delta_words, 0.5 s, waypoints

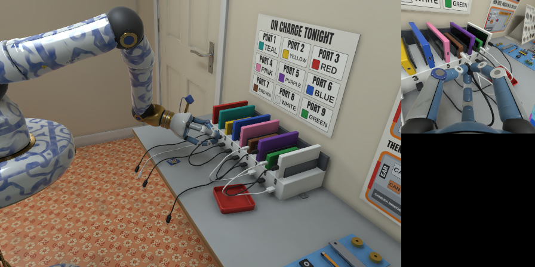R 64 465 844, 95 23 -22, -29 34 -89, 7, tips 0 -9 145, 12 6 147, -10 5 147. Base. Camera 1367, 2 47 88, 100 -4 0

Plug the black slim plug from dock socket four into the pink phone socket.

R right 16 down 16 away 9 tipnear 18 ccw 6 tipright 6 close 6t500501499i482497491m518497491 B500500500
